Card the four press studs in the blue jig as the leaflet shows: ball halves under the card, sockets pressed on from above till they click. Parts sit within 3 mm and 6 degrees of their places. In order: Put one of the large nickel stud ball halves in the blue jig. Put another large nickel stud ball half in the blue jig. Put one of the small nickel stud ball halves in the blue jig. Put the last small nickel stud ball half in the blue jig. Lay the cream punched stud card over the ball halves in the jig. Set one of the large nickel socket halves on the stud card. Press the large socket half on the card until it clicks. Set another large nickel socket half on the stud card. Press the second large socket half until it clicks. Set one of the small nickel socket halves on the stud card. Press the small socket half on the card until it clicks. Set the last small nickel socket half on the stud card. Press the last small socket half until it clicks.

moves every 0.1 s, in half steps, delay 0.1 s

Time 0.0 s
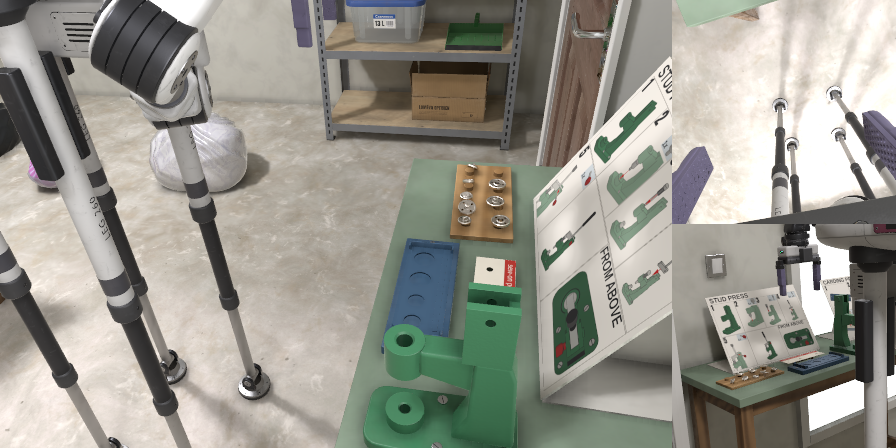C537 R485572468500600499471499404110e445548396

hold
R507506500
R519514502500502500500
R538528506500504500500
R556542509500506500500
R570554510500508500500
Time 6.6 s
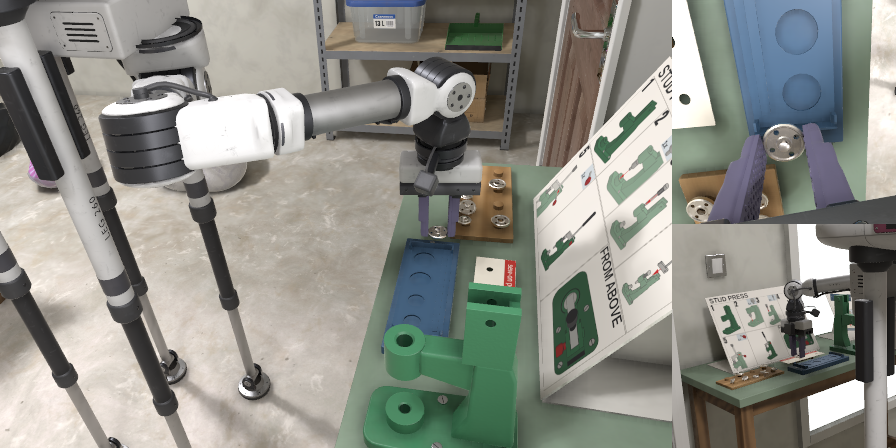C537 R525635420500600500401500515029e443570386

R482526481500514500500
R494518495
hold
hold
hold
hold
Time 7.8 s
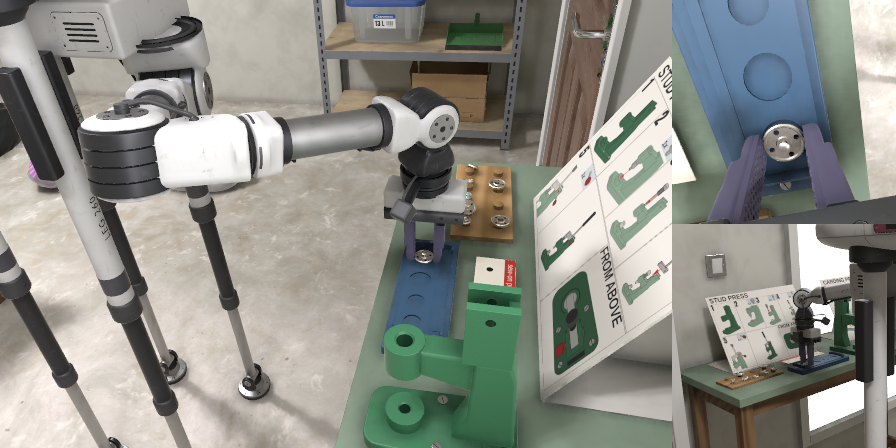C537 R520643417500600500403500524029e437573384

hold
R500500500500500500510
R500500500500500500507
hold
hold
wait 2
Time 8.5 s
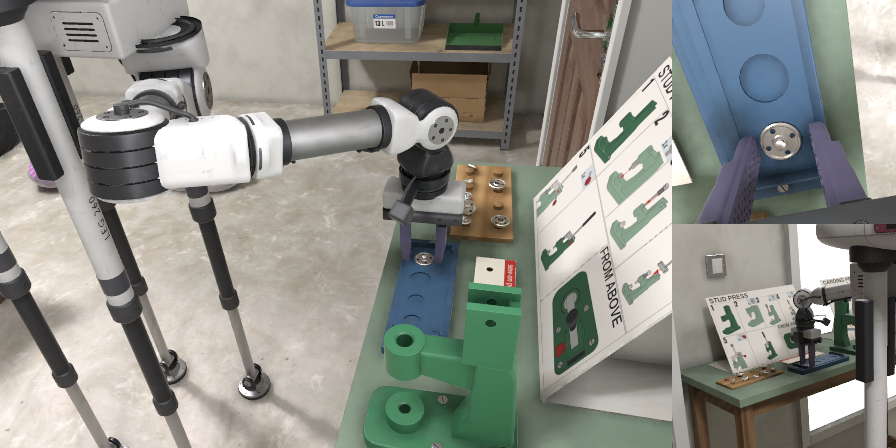C537 R520643417500600500403500524035e437573384

hold
hold
R500486500
R504472505500500500504
R516460525500498500500
R534462548500496500500
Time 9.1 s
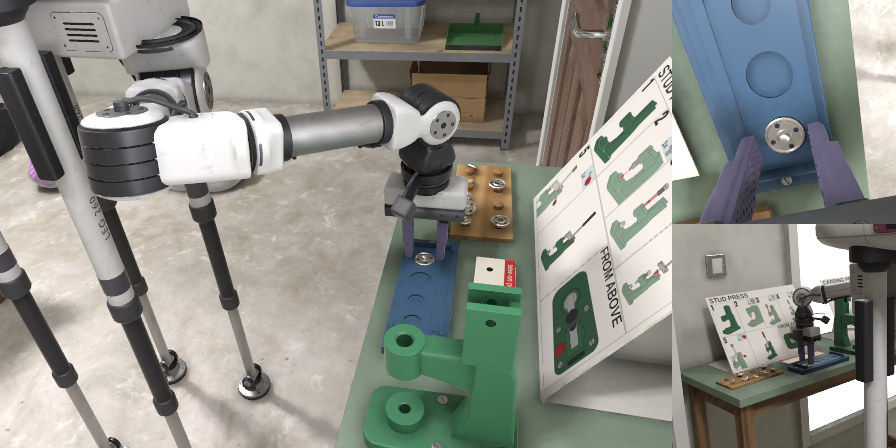C537 R521640417500600500403500524036e437571385

R548474569500494500500
R557486581500494500500
R561496589500494500500
R561502589500494500500
R555510579500494500500
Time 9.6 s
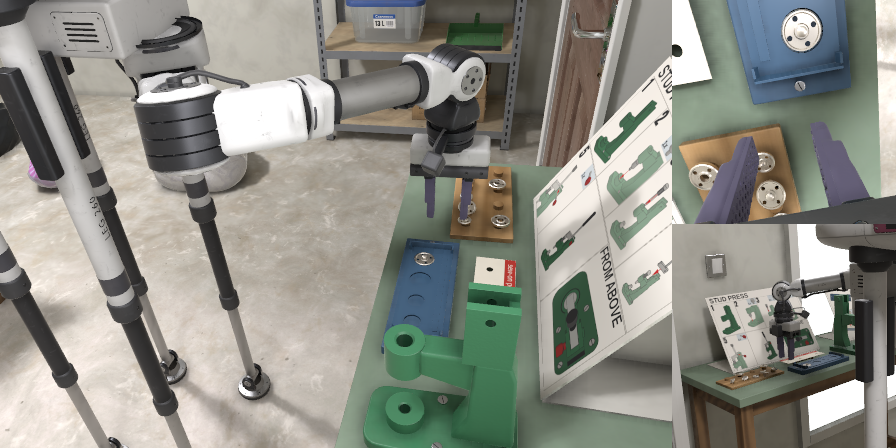C537 R533635434500600500402500519039e454568390

R547516568
R530522543501498498500
R516524522501498498500
R505516506500498500500
hold
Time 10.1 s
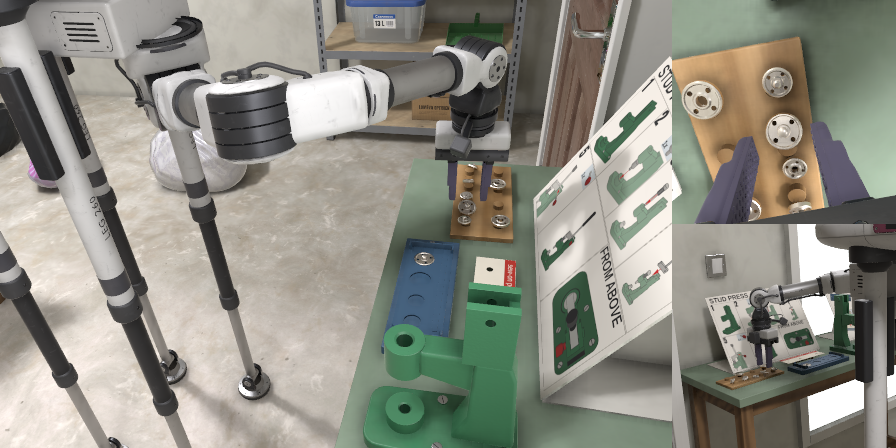C537 R543639448500600500401500516039e469571396

hold
hold
hold
R500508500500498500500
R498516499500496500500
R498520499
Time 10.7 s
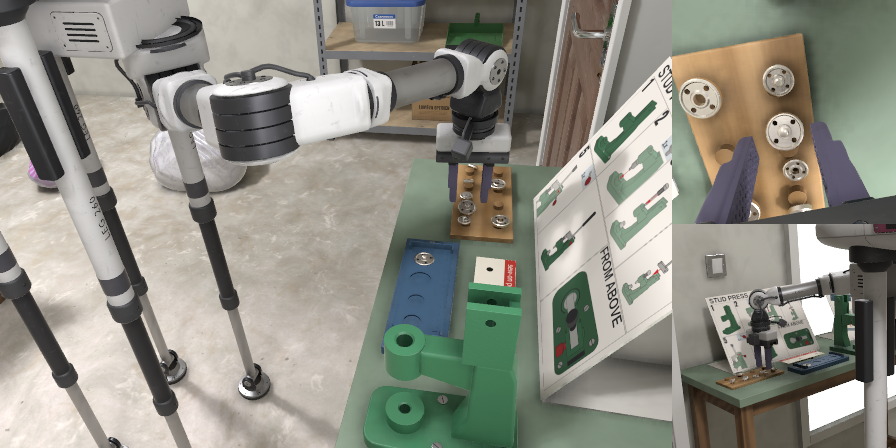C537 R543640449500600500401500515039e470571397

R500518500
R502512501
R500508500
R500504500
hold
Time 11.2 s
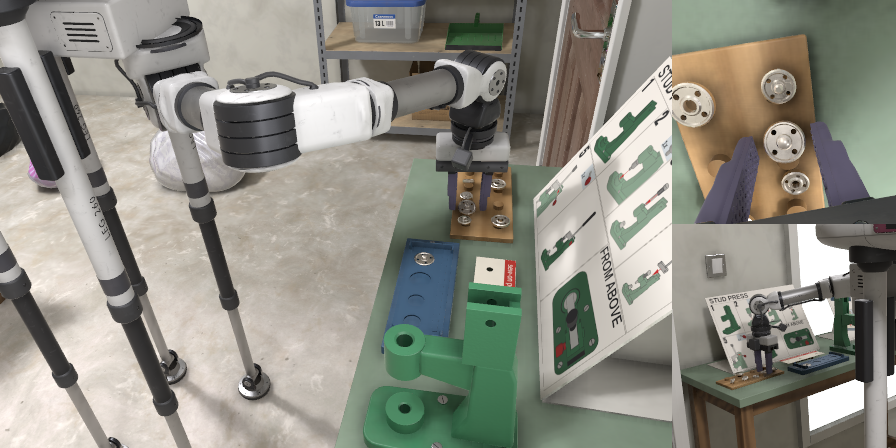C537 R543644449500600500401500514039e470573396

hold
R500500500500500500487
hold
hold
hold
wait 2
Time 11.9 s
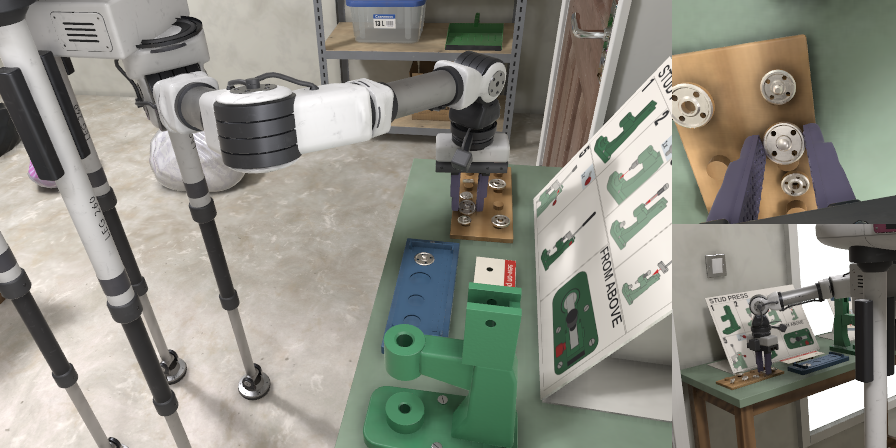C537 R543644449500600500401500514029e471573396

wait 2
R498484499
R496468495
R487454478
R475452456500504500500
R460464430500506500500
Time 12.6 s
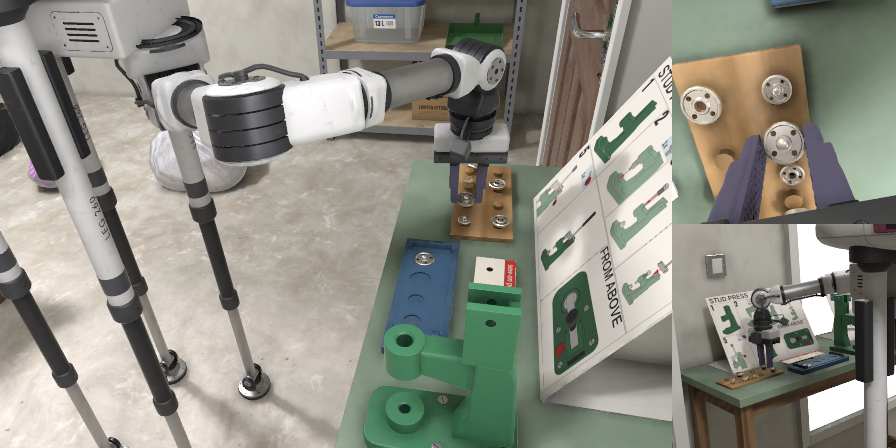C537 R541638446500600500401500514029e468571396

R451480413500506500500
R445494403500506500500
R445498403500506500500
R444502405500506500500
R446504406500506500500
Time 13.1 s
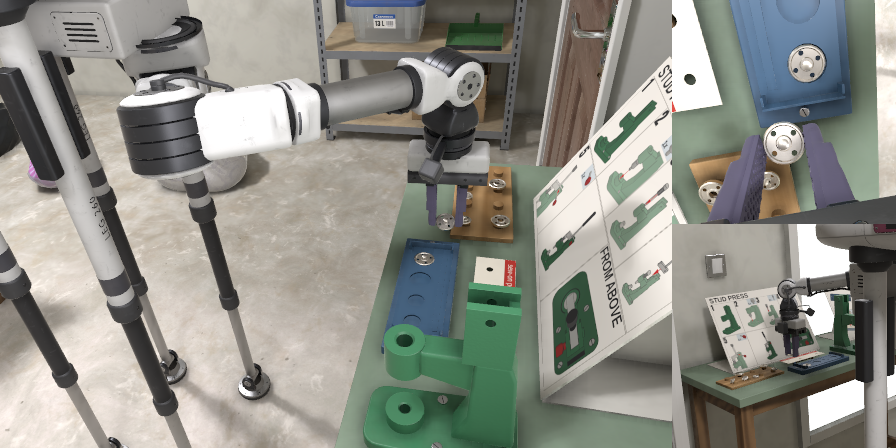C537 R528634423500600500402500520029e448568388

R451512415
R459518429499504502500
R472526454499504502500
R488526476
R498518493
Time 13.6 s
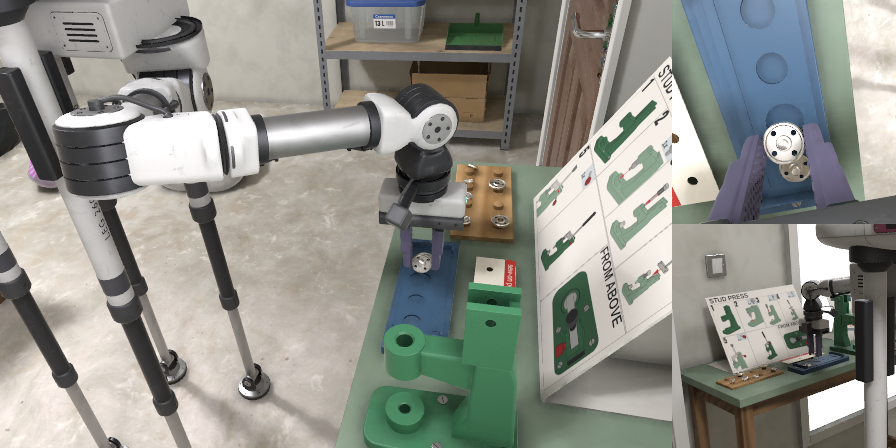C537 R518638406500600500403500523029e431571384

hold
hold
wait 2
R498508499
R498514499
R498516499
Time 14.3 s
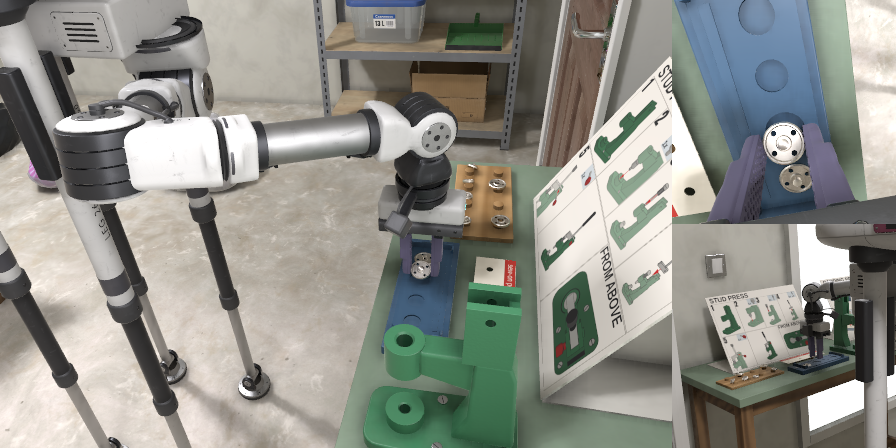C537 R518640406500600500403500524029e431572384

R500512500
R500510500
R500508500
R498506499
R498506499
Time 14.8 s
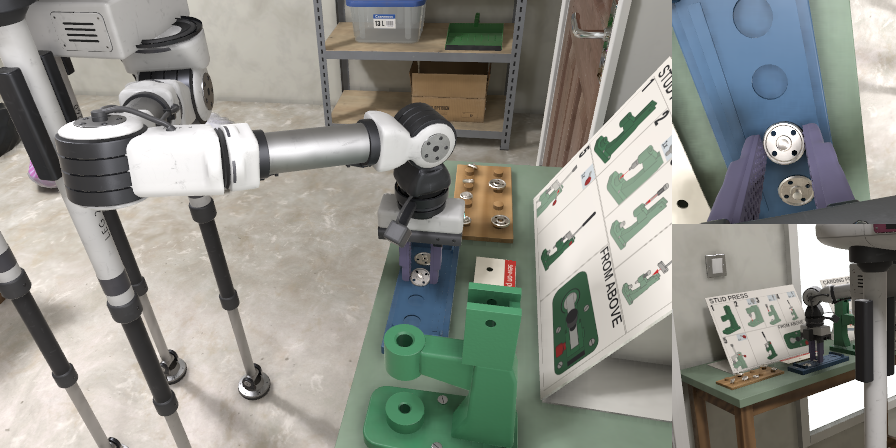C537 R517643405500600500403500524029e431574384

hold
hold
hold
R501502498500500500507
hold
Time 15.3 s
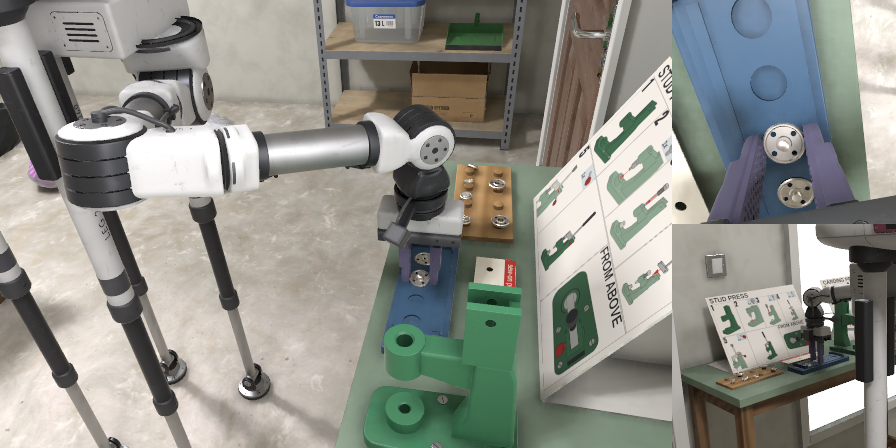C537 R517643405500600500403500523029e431574383

hold
hold
hold
hold
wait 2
R503486500
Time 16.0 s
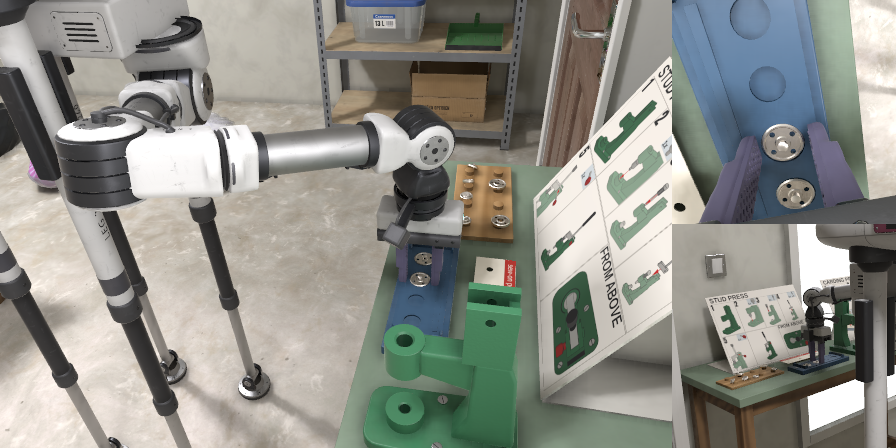C537 R517643405500600500403500523035e431574383

R506470505500502500496
R518458526500506500500
R533462550500508500500
R549474575500512500500
R558488586500514500500
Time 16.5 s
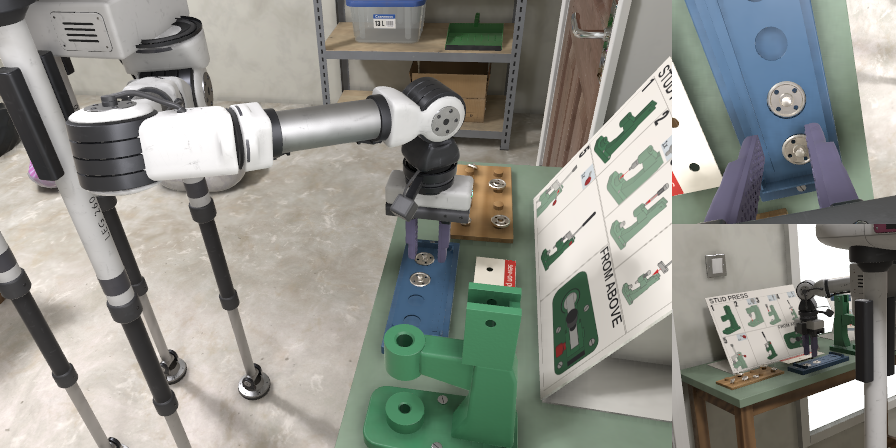C537 R522636412500600500404500528031e435570385

R560496593500516500500
R561502591501516498500
R557508583501514498500
R547514571500512500500
R531522546500510500500
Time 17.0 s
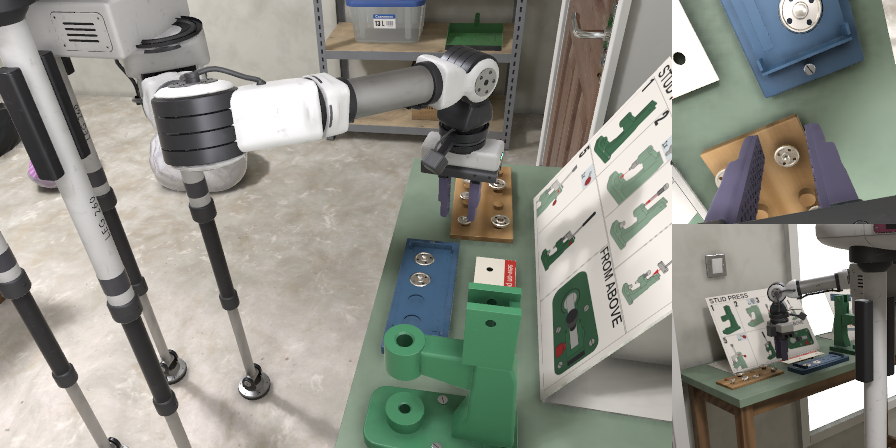C537 R537636434500600500408500540031e456568391

R516524525
R504516508
R500506503
hold
hold
hold
